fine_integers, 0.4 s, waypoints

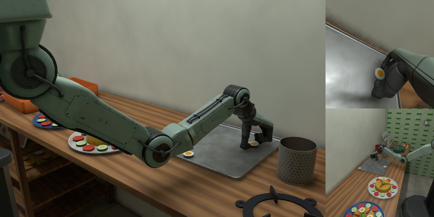R 765 -335 3, 1 -1 -100, 88 -48 2, 27, tips 22 25 128, 22 89 130, 8 53 89, -13 49 80. Base. Camera -354 -586 547, 82 47 -33, 49 -87 -4
76510,-33505,321,26883,16009,136,2696,2168,2456,12848,2198,8862,13012,801,5261,8925,-1333,4850,8004,0,0,0

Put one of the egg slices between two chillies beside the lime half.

76520,-33526,128,26875,15999,136,2076,2268,2956,12848,2302,8345,12994,801,5306,8956,-1332,4849,8029,19,0,4
